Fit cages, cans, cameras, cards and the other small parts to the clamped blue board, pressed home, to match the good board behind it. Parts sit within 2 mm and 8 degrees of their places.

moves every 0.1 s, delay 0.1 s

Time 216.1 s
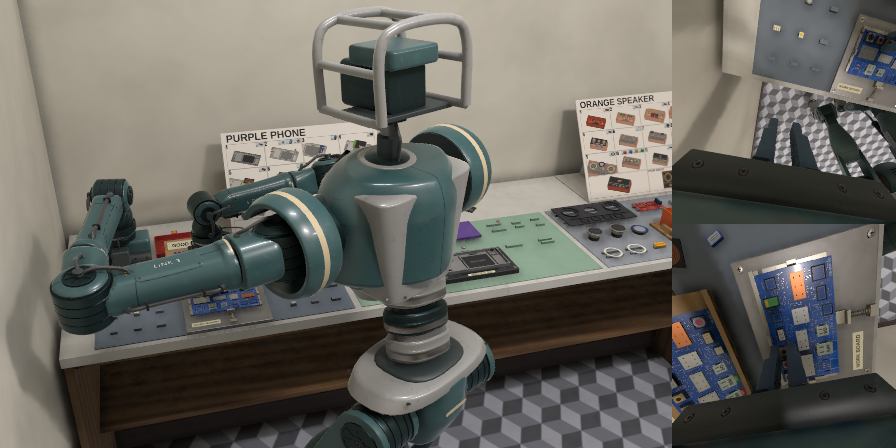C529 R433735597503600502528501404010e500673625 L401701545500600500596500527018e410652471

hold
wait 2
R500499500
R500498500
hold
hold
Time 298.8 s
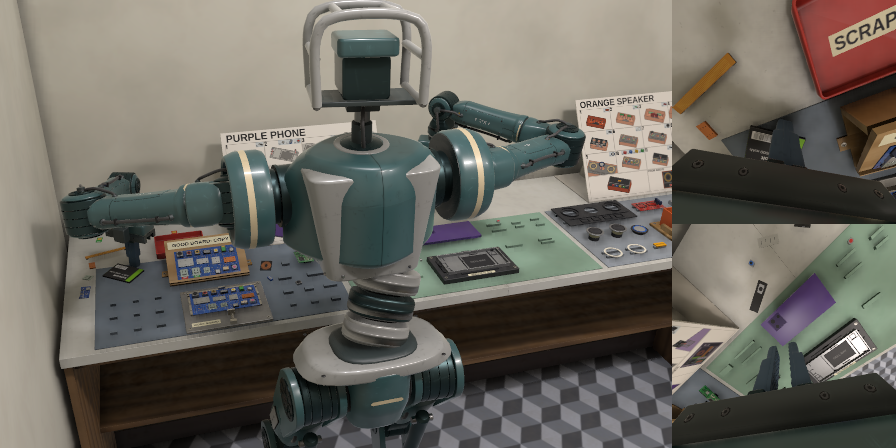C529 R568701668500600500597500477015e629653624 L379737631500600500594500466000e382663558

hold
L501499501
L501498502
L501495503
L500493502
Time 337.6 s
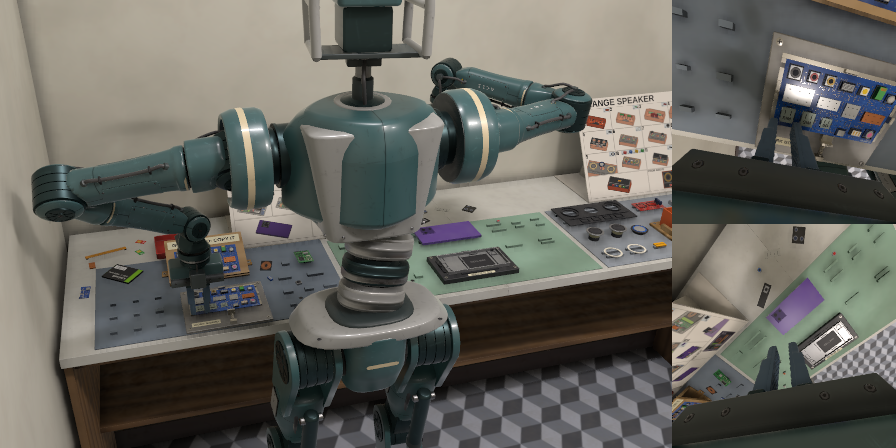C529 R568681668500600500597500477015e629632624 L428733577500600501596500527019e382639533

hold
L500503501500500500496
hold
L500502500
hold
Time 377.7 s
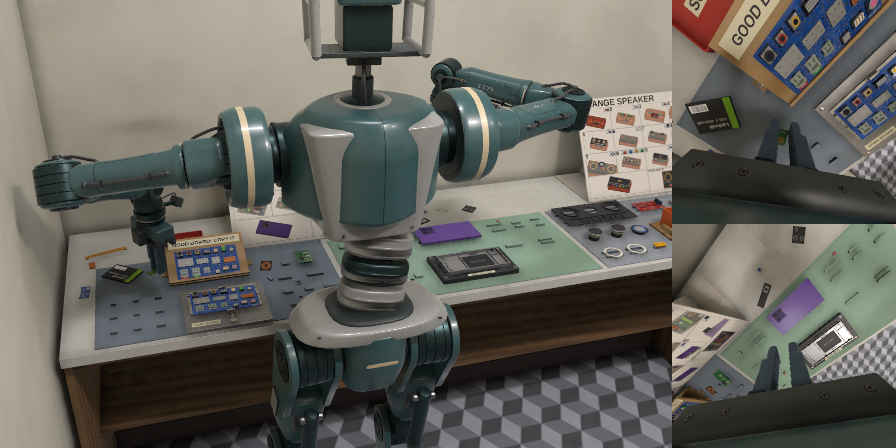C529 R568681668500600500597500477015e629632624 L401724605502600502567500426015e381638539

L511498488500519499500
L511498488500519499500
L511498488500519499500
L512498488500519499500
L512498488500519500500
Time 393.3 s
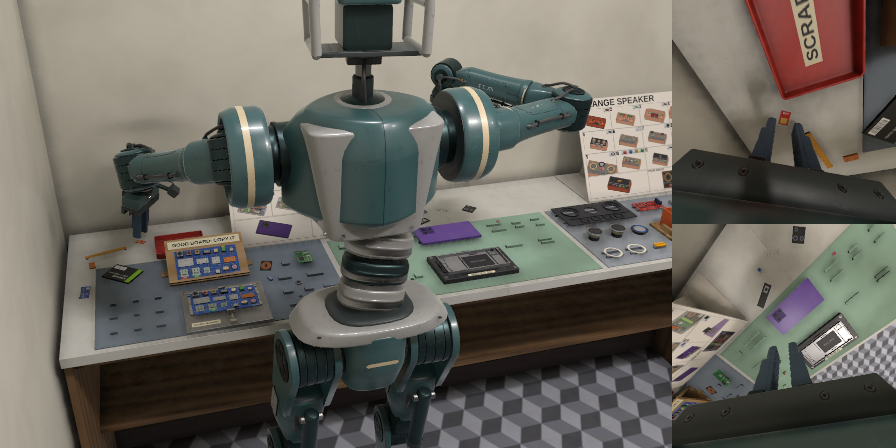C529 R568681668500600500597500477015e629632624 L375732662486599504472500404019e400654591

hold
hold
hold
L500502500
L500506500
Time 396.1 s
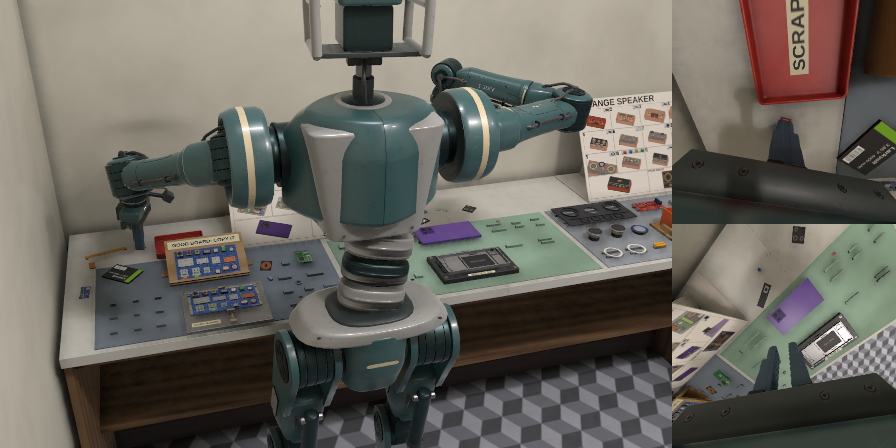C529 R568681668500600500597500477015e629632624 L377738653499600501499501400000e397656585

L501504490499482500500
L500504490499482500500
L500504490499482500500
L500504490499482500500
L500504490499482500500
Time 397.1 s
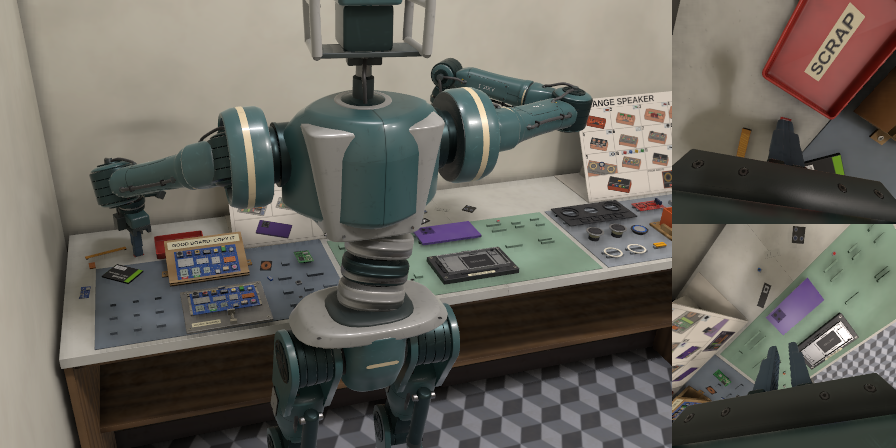C529 R568681668500600500597500477015e629632624 L377738645500600501563500422000e391656575

L499504488499483500500e495496491
L498504486499483500500
L497504485499485500500
L497504487499490500500
L497504490499495500500
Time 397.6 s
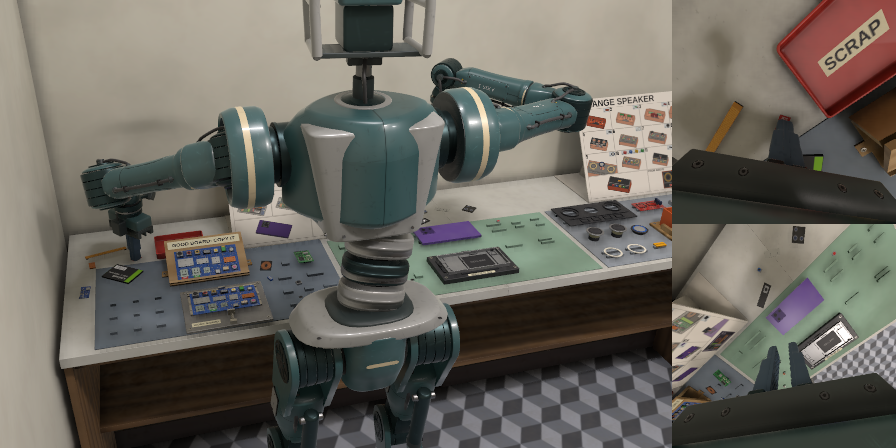C529 R568681668500600500597500477015e629632624 L377738640500600501581500442000e389654571

hold
L499503496
L500500498
L500497498498500501500
L501496502494500504500
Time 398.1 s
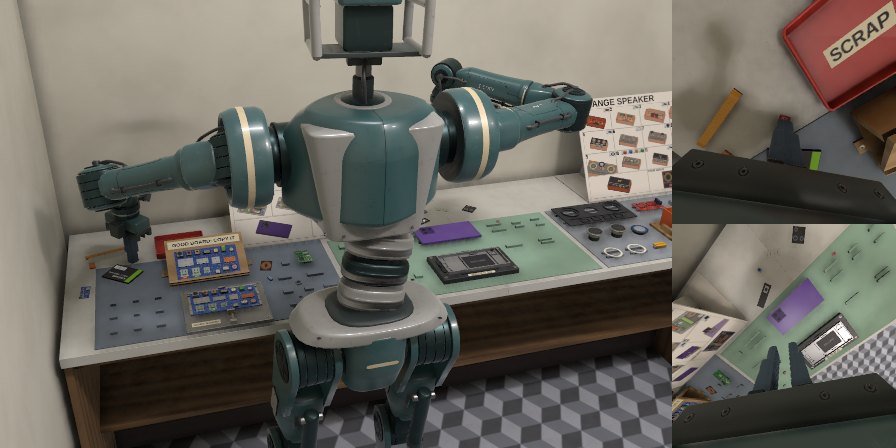C529 R568681668500600500597500477015e629632624 L376738637500600500584500445000e388654569

L503497507489500507500
L505498509487500509500
L504497508487500509500
L502498504492500506500
hold
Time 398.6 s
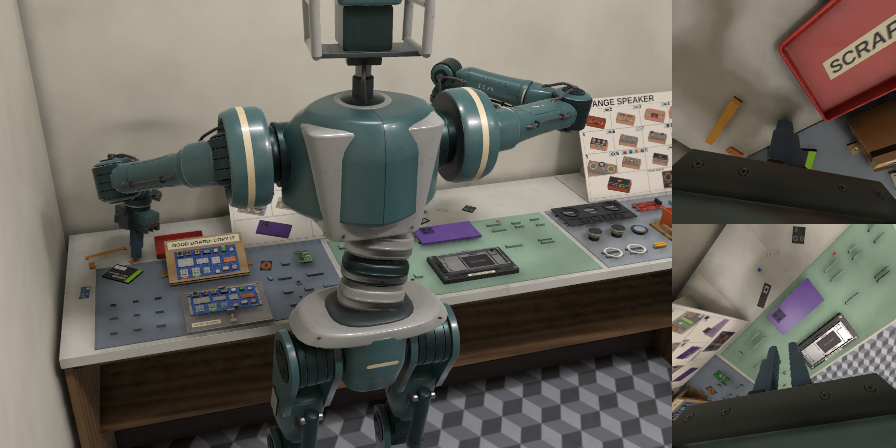C529 R568681668500600500597500477015e629632624 L378736640489598482584500445000e393654580

hold
hold
hold
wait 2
L498501498499505500500
L496502496499509499500
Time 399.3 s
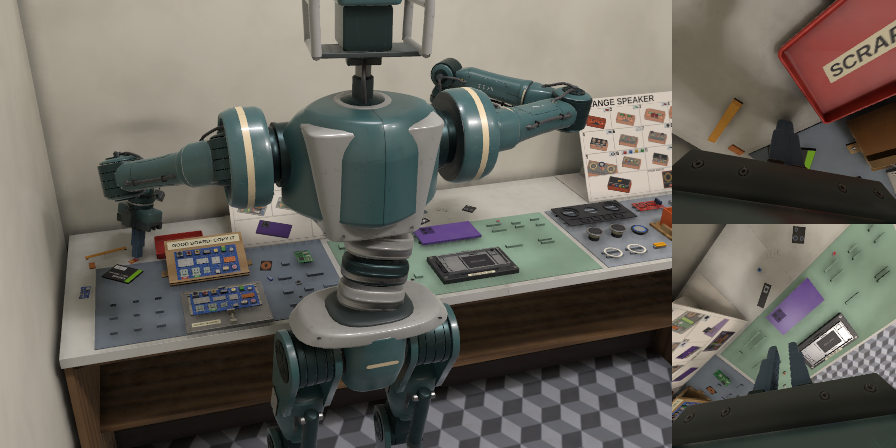C529 R568681668500600500597500477015e629632624 L378736640486597480583500445000e394655582

L496502496500507499500
L498502499
L500503500
L501504501
L502503501
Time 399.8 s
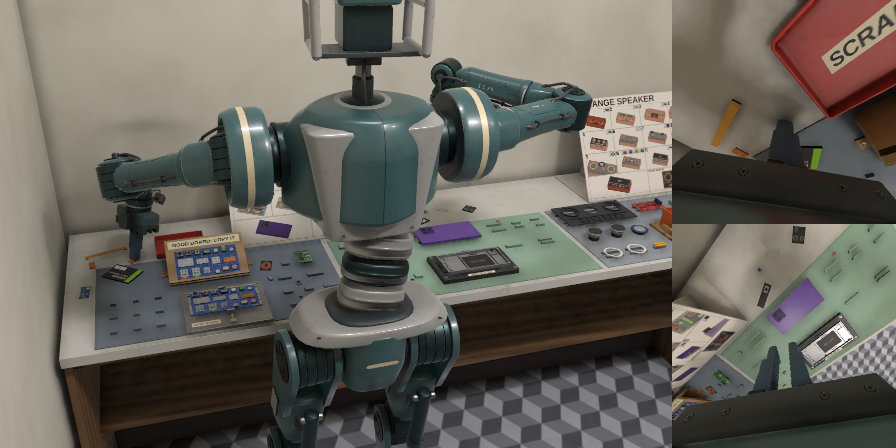C529 R568681668500600500597500477015e629632624 L377737639486597481579500438000e394655581

L502503503
hold
L502502502500499500500
L503502500500493500500
L505502498500486500500
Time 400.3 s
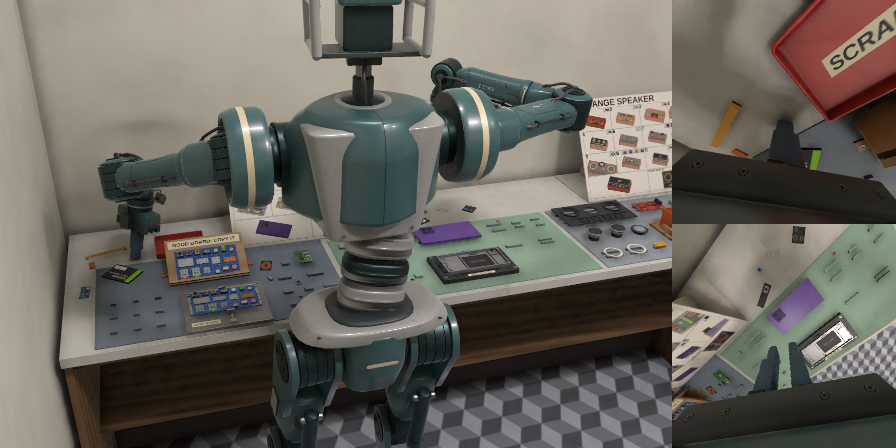C529 R568681668500600500597500477015e629632624 L377737640485597480580500440000e394655582

L506502496500482500500
L505502496500481500500
L505502496500481500500
L506502496500481499500
L506502497500480499500
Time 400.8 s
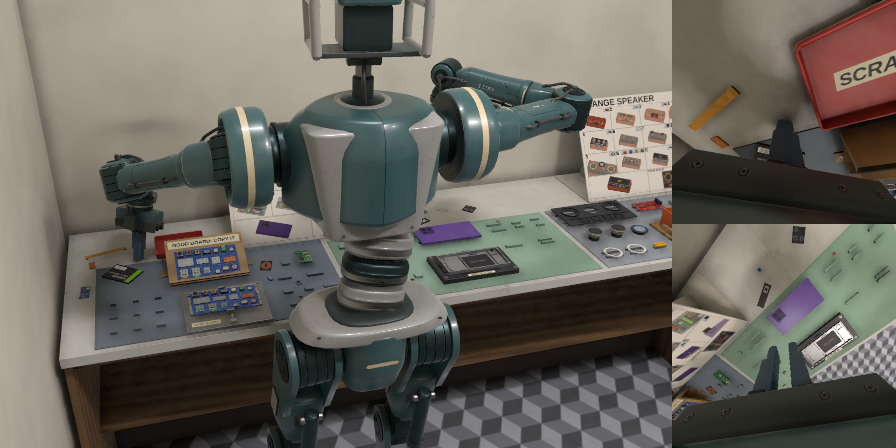C529 R568681668500600500597500477015e629632624 L379737639492597478595500468000e395656582

L505502497499480500500
L506502498499481500500e502500503
L506502498500481500500e500500502
L506502499500481500500e500499501
L506502499500481499500e500501500
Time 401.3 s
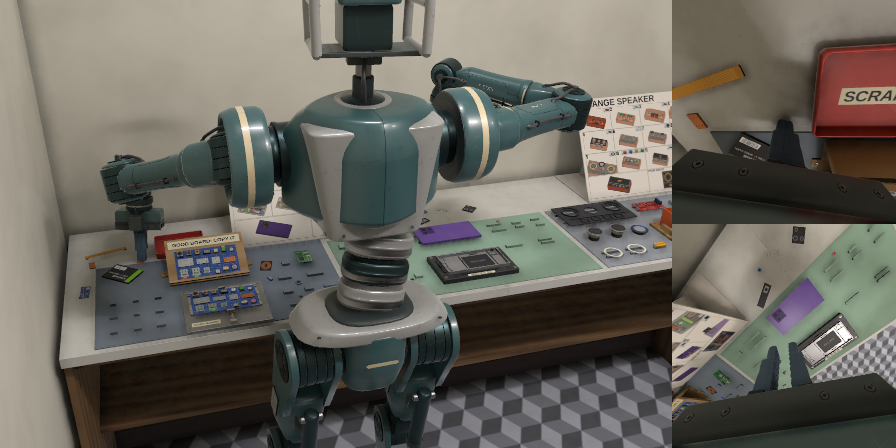C529 R568681668500600500597500477015e629632624 L382737638500597476600500503000e395656582

L506502500500481499500e501503500
L506502500499481500500
L506502500499481500500
L506502500500482500500
L504502500500488499500
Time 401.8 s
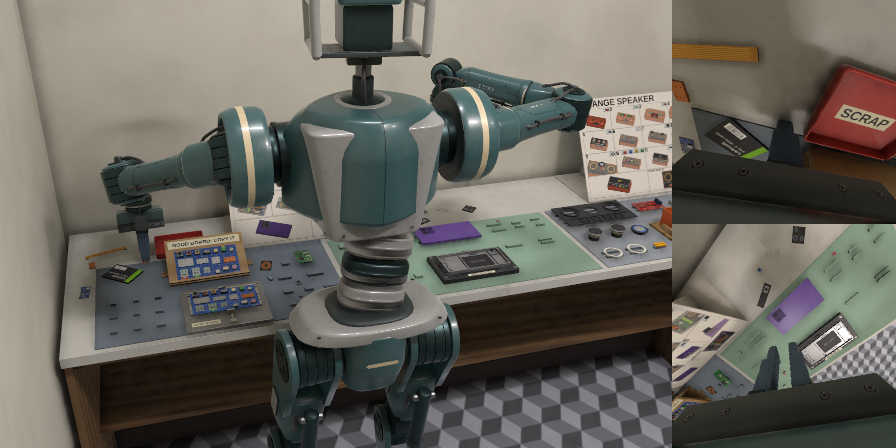C529 R568681668500600500597500477015e629632624 L384737638509597477593500536000e396657582

hold
L502498500
L501495500501500500500
L499496503504503502500
L498499506508506503500
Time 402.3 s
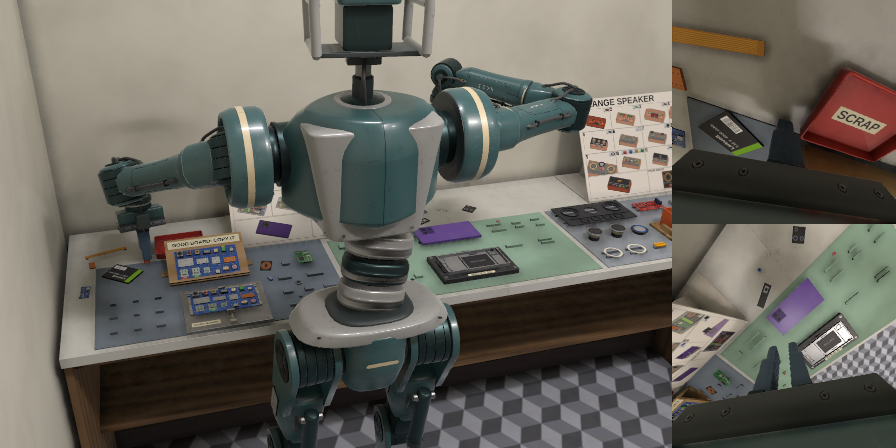C529 R568681668500600500597500477015e629632624 L385736638510597479591499542000e395657581

L497502508510507504500
L497502508510508504500
L497502508510508503500
L497502508510507503500
L498504505507504502500
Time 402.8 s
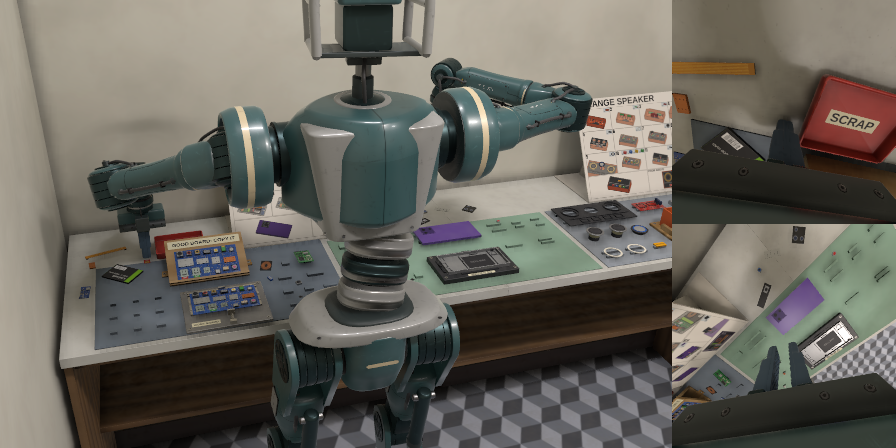C529 R568681668500600500597500477015e629632624 L384737642502600496596499529000e391656575

L499505501
L501504498
L502502497
L502502495
L502502494499500500500
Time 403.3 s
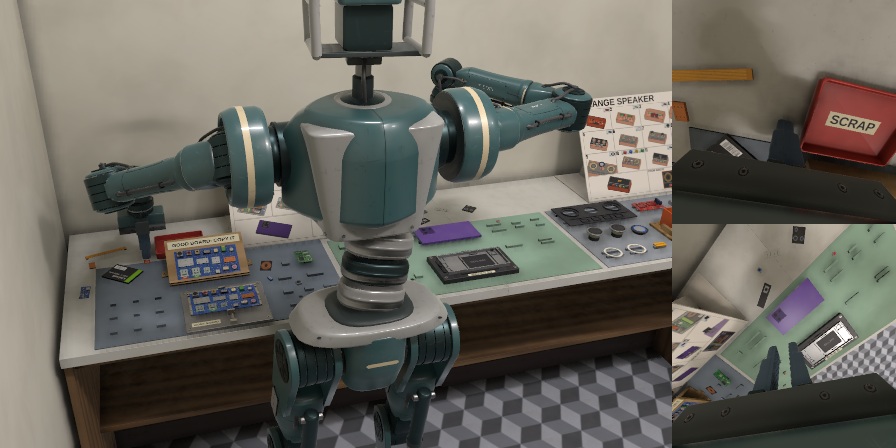C529 R568681668500600500597500477015e629632624 L383738643500600501596499527000e390656572

L502502493
L502502494
L500502496
hold
L500501500
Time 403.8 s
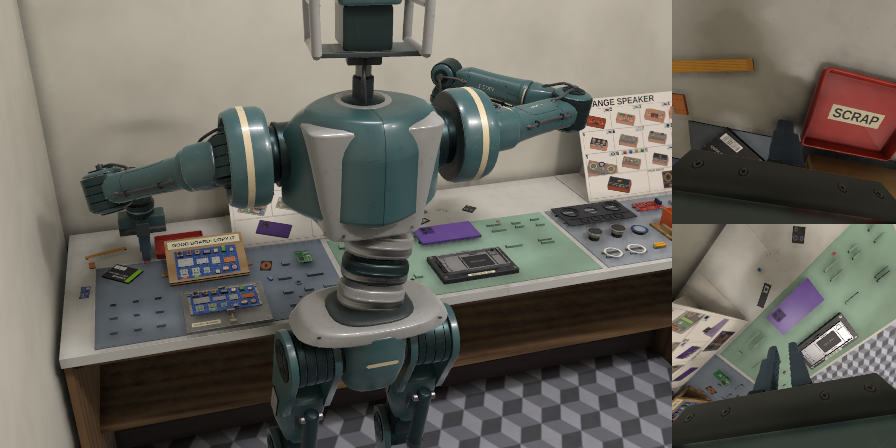C529 R568681668500600500597500477015e629632624 L384738641500600500596500527000e390656570

L500499501
L500495501
L500491500500500500519
L501488495
L502488491
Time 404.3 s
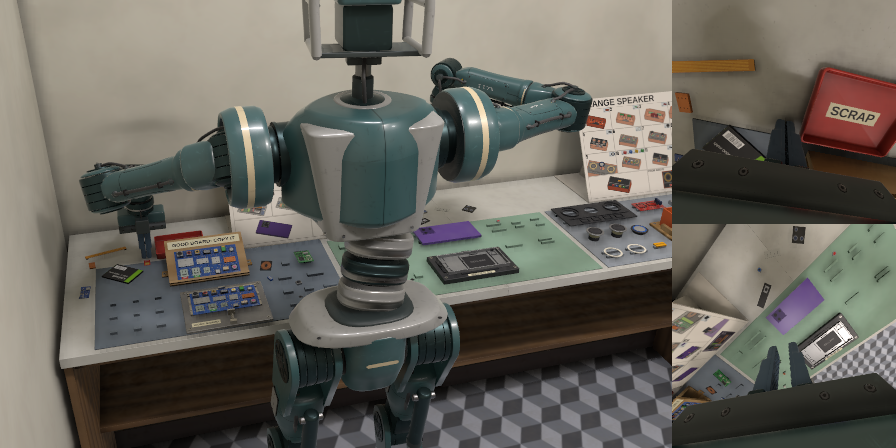C529 R568681668500600500597500477015e629632624 L384735641500600500596500527006e389655570

L502493493
L501498497
hold
L500500500
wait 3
L499504502
L498508504501500500500
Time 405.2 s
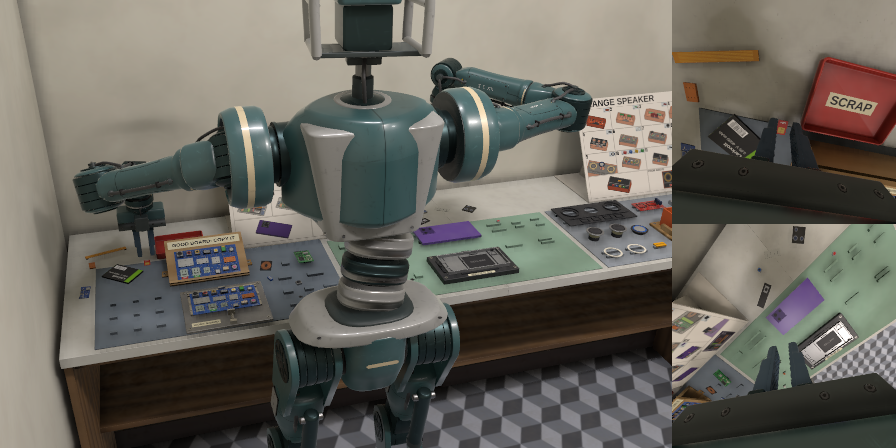C529 R568681668500600500597500477015e629632624 L385733638500600500596500527019e388654567

L499508503
L499506501
L500505500
L500505500
L500505500
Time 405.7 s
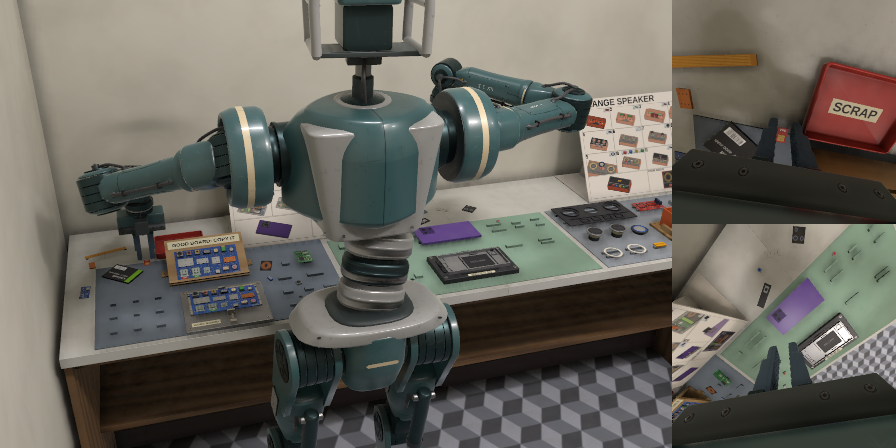C529 R568681668500600500597500477015e629632624 L384736639500600501596500527019e388655568

hold
L500502499
L500501499500500500494
L500500499
hold
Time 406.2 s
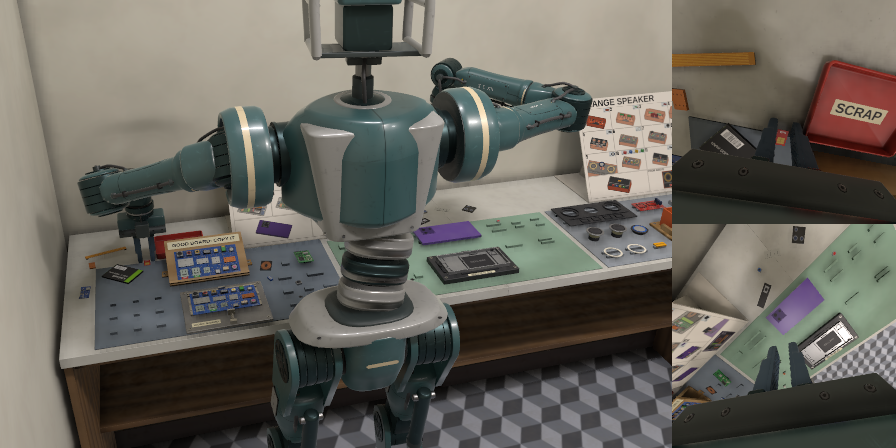C529 R568681668500600500597500477015e629632624 L384738639500600501596500527017e389656568

hold
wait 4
L500497500
L500494500
L500490500500502500500e497493499
L500489499500504500500e496491498
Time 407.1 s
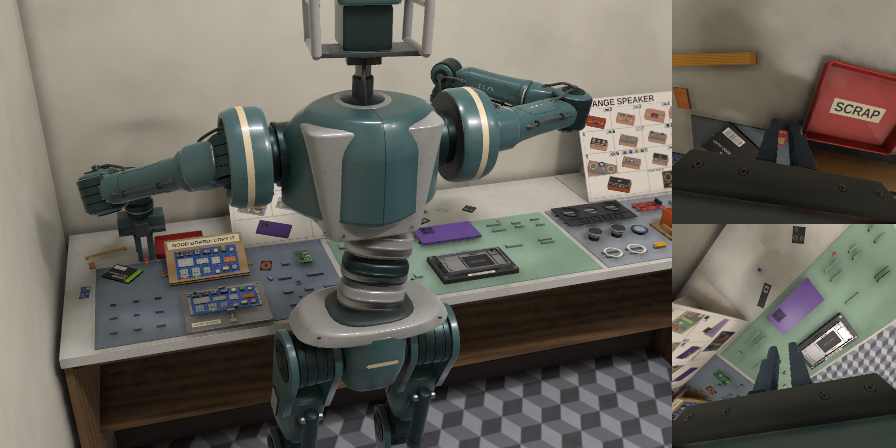C529 R568681668500600500597500477015e629632624 L384736639500600501596500527015e388655568

L500488497500507500500
L500489495500511500500
L500489491500514500500
L499489487500516500500
L500490485500518500500
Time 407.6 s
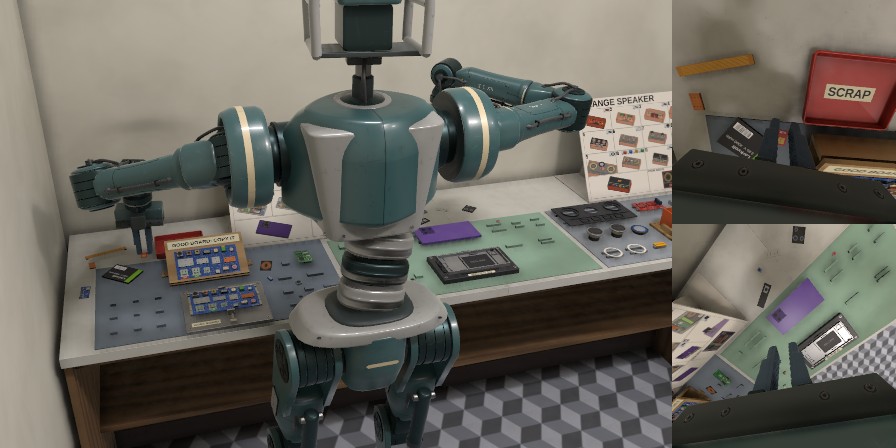C529 R568681668500600500597500477015e629632624 L384730636500600501600500508015e385650563

L501492483501519500500
L501493482501519499500
L501494481500519499500
L502495481500519500500
L503495481500519500500
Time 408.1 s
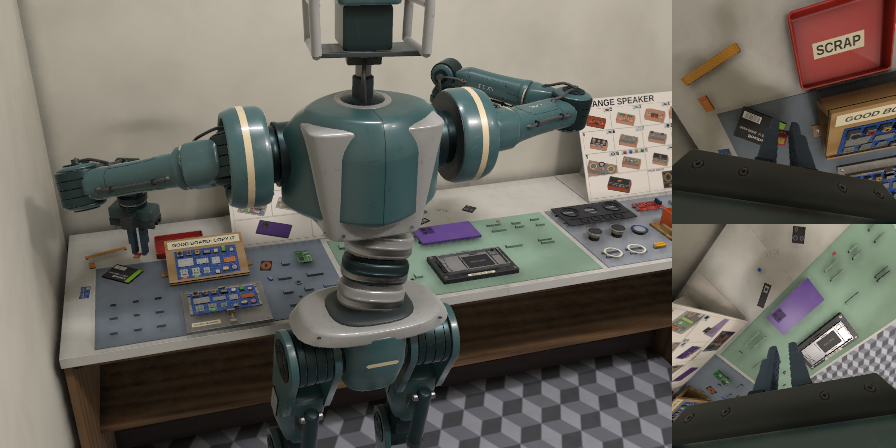C529 R568681668500600500597500477015e629632624 L385726628501600502597500477015e383647555

L504495481500519500500
L505496481500519499500
L505497481500519499500
L505498481500518499500
L506498482500518500500
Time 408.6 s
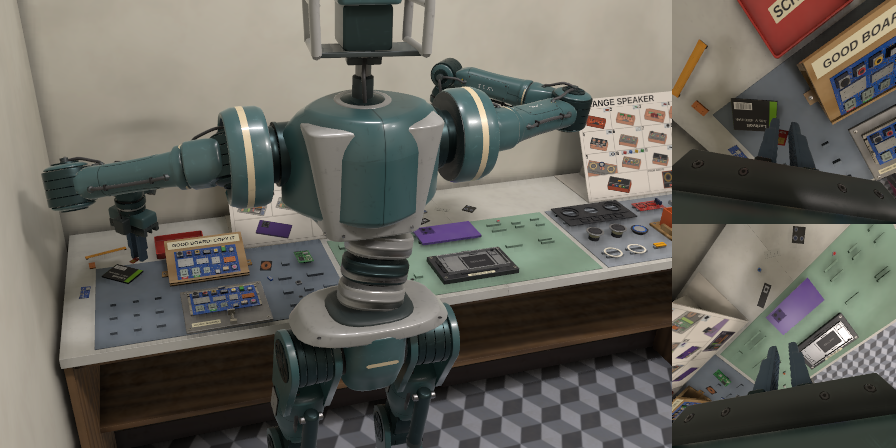C529 R568681668500600500597500477015e629632624 L387724617502600502583500444015e381642546

L507498482500519500500
L507498482500519499500
L508498482500519499500
L509498482501519499500
L509499482501519499500
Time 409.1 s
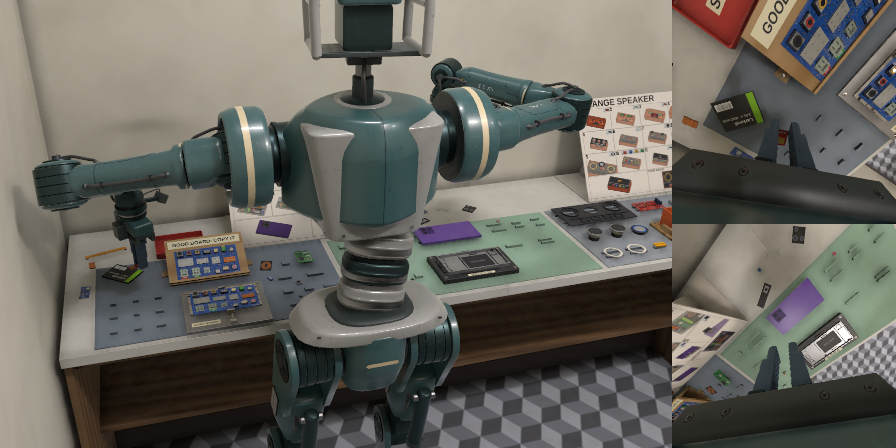C529 R568681668500600500597500477015e629632624 L390722608503600502559500419015e381637538

L509499482500519499500
L510499483500519500500
L511500483500519500500
L511500483500519499500
L512500484500519499500
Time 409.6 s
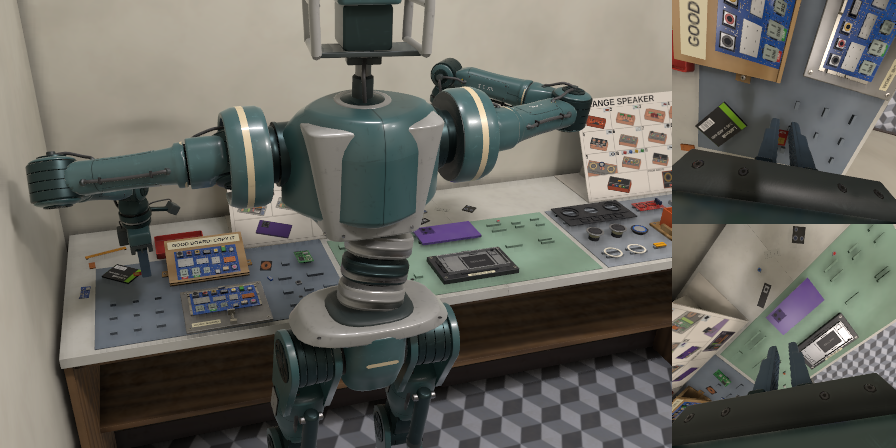C529 R568681668500600500597500477015e629632624 L396722598504600501527500404015e381633531

L512500484500519499500
L513500485500519499500
L513500485500519499500
L514501485500519500500
L514501486500519500500
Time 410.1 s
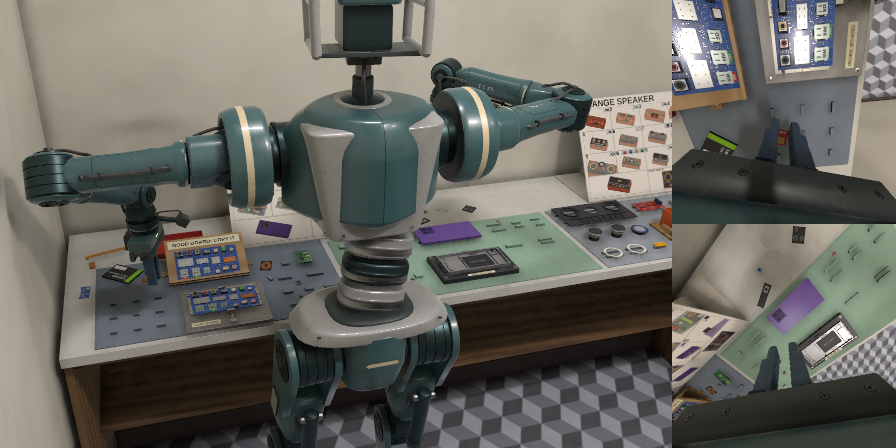C529 R568681668500600500597500477015e629632624 L402722590506600500492501400015e382629527

L515501487500519499500
L515501487499518499500
L515502487499518499500
L515502487500519499500
L516502488500519500500
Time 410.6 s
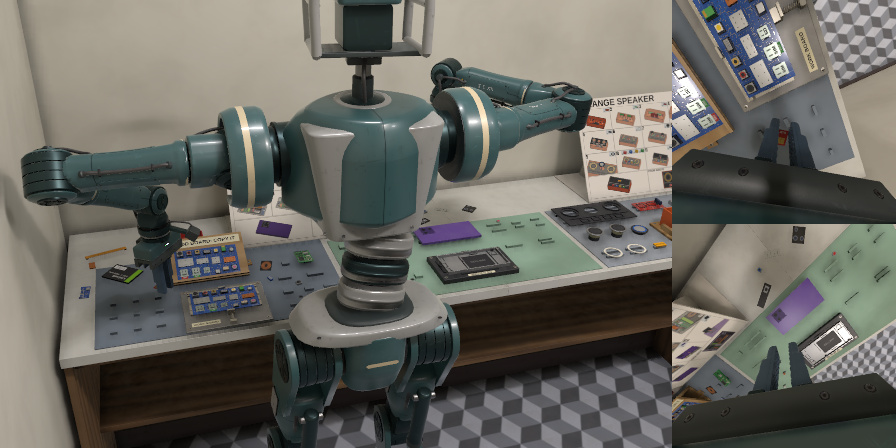C529 R568681668500600500597500477015e629632624 L410723583506600497458500409015e382628525

L516502489500519500500
L517503490500519499500
L517503490499519499500
L517504490499519499500
L517504491500519500500
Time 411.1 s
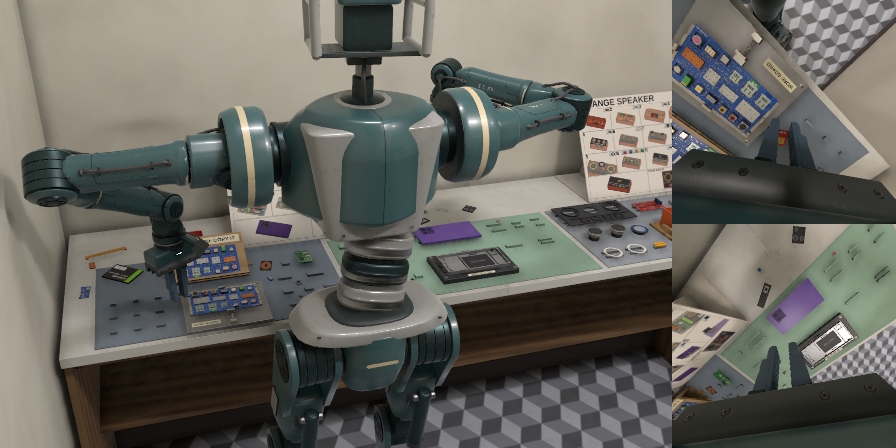C529 R568681668500600500597500477015e629632624 L419724577505600495429501429015e382628526

L517505491500519500500
L516506493500518500500
L510504496500511499500
hold
hold
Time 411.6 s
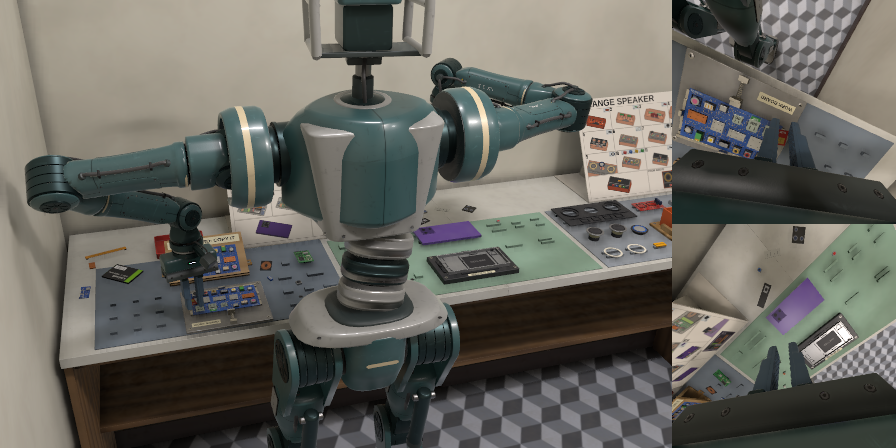C529 R568681668500600500597500477015e629632624 L427727573504600494411501455015e382633528

hold
L505503499500506500500
L510507497499512500500
L510509496499513500500
L506508498500510500500
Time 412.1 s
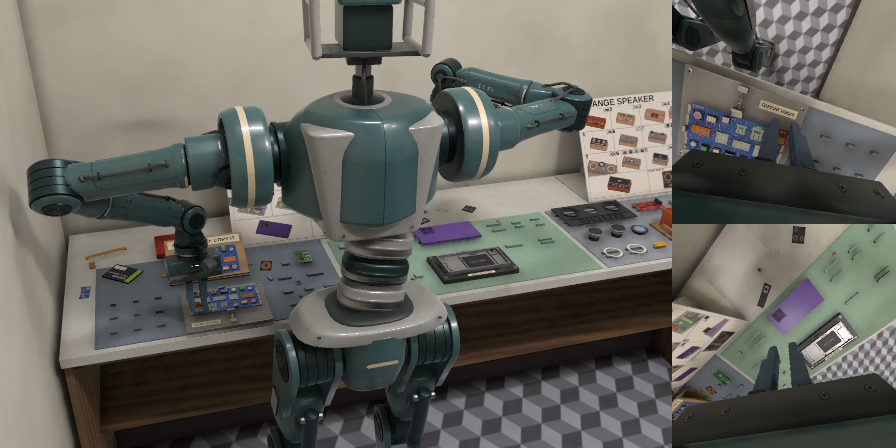C529 R568681668500600500597500477015e629632624 L430728572504600493406501465015e382635529

L503507499500506500500
L500507500500503500500
hold
L500501500500501500500
hold
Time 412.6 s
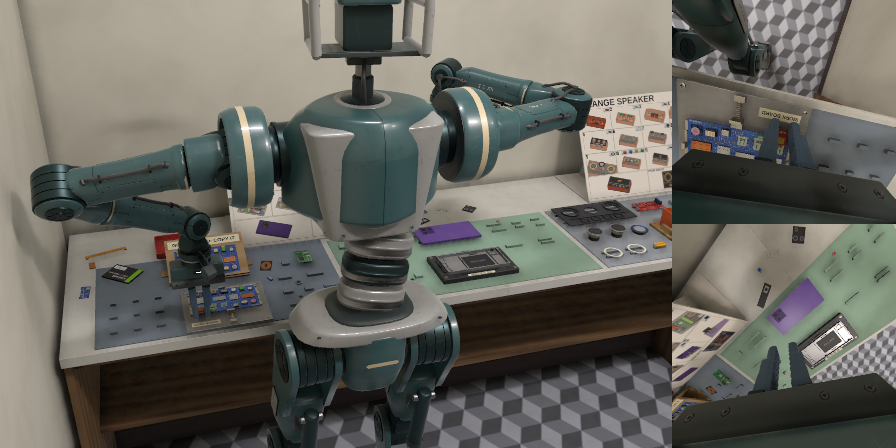C529 R568681668500600500597500477015e629632624 L430732572503600492404501473015e382638531

hold
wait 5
L500504500500495500500
L501508500500492500500
L501508500500494499500
L500505501
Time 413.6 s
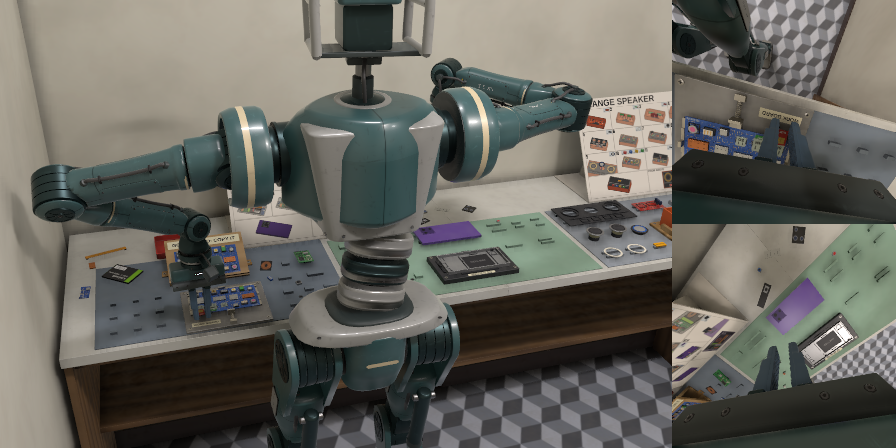C529 R568681668500600500597500477015e629632624 L431734572504600493406501466015e382639532

hold
L500500502
hold
L501500502
L501500501500502500500
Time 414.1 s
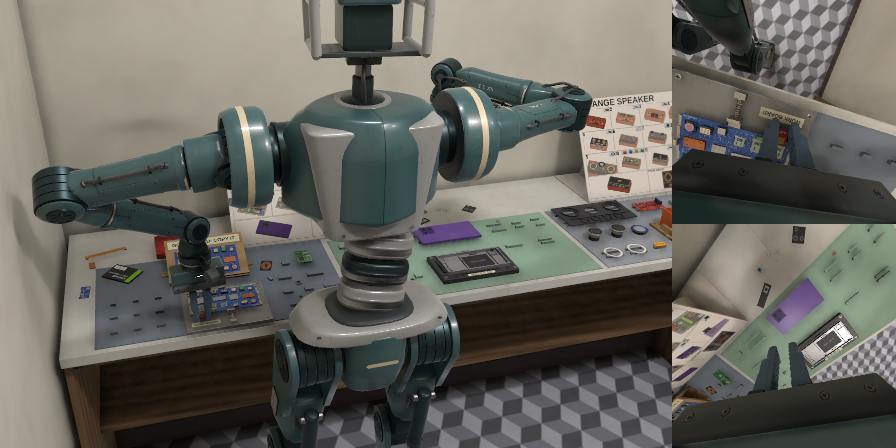C529 R568681668500600500597500477015e629632624 L431734572504600493406502466015e382640532

L500500501500504500500
L499500501500505500500
L499500501500505500500
L499500501500504500500
L499500501
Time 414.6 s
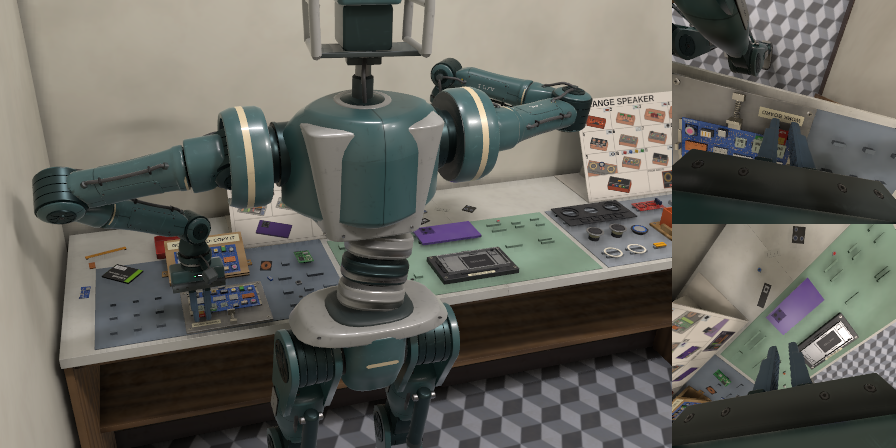C529 R568681668500600500597500477015e629632624 L430734573504600492404501472015e382640533

L499500501501501500500e499496504
Le499496503
hold
hold
hold
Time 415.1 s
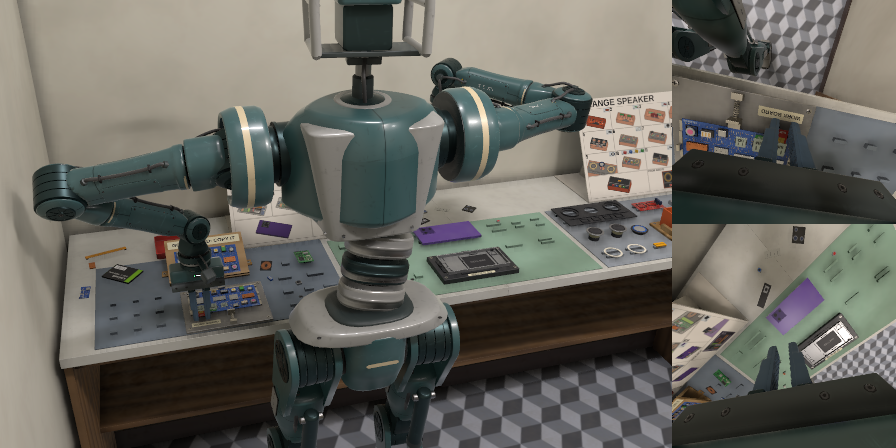C529 R568681668500600500597500477015e629632624 L430734573503600493403501474015e382639533

L499500503500500501500
L498501505501500501505
L499501504
hold
L500500500
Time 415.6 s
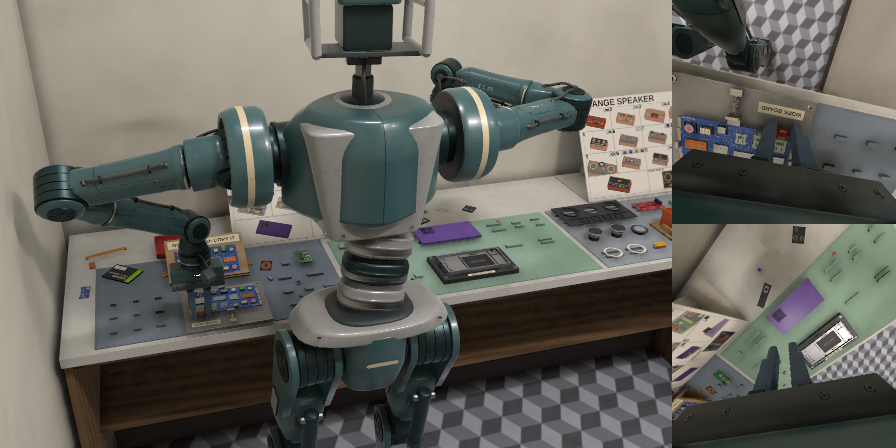C529 R568681668500600500597500477015e629632624 L430735574503600494403501474020e382640534

L500500500501500501500
L501500496504499502500
L502500492507499502500
L502500494
L501500498502500500500
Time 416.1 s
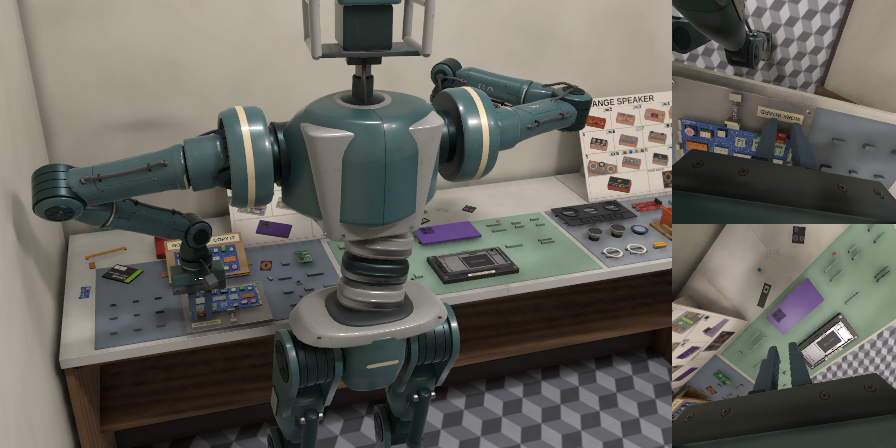C529 R568681668500600500597500477015e629632624 L430735572500600500404500473020e382639532

hold
L500500500500500500480
hold
hold
hold
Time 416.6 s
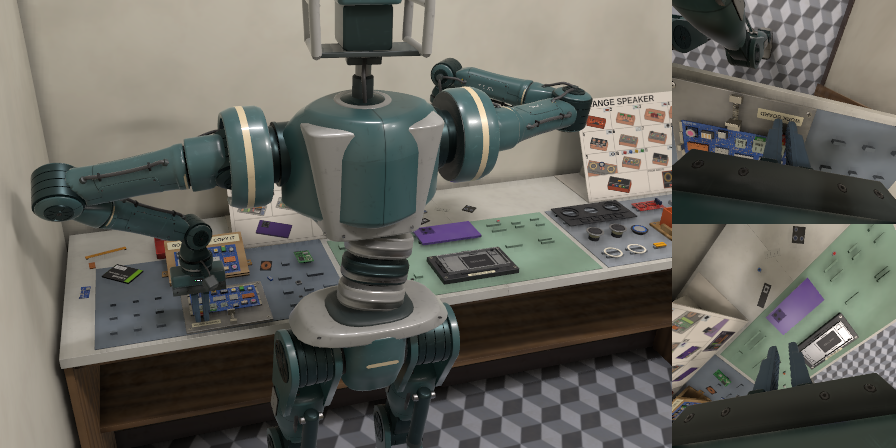C529 R568681668500600500597500477015e629632624 L430735572500600501404501473000e382638532

hold
L499500502
L499500504
L499500505
L499500505
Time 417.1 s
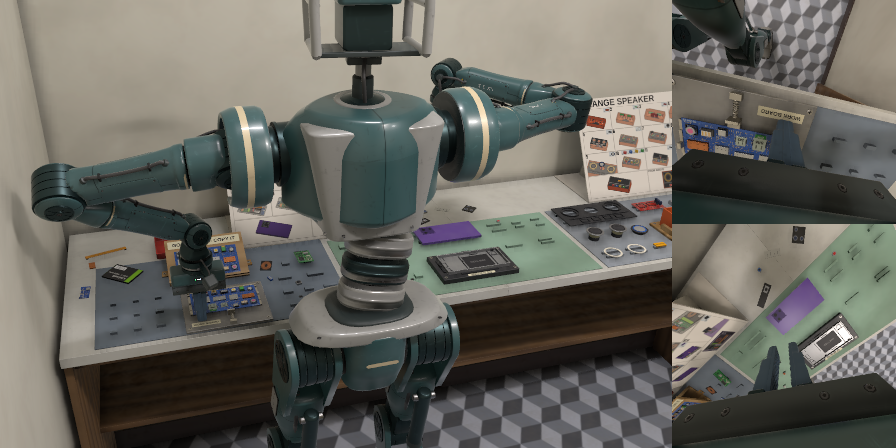C529 R568681668500600500597500477015e629632624 L430735573500600501404501473000e382638532

L498500504
hold
hold
L500499499
L501497499
L501496499499500500500
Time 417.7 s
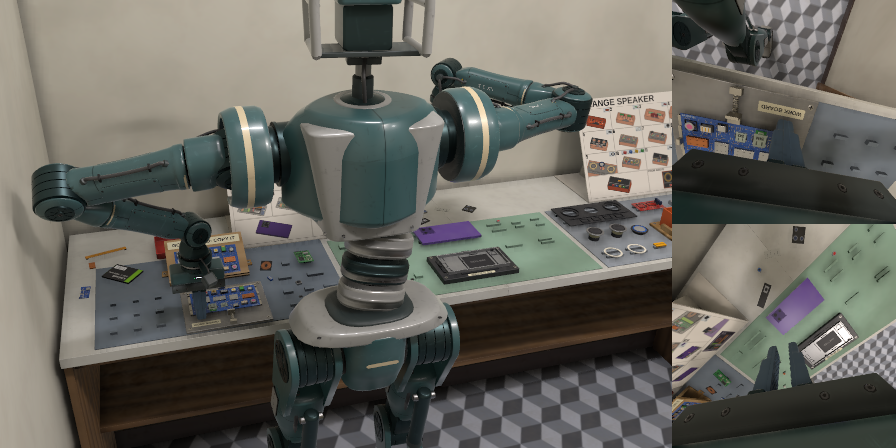C529 R568681668500600500597500477015e629632624 L429734575500600501404501473000e382639532

L499497501493500498500
L499498503487500496500
L500501503490500497500
L500503501496500499500
hold
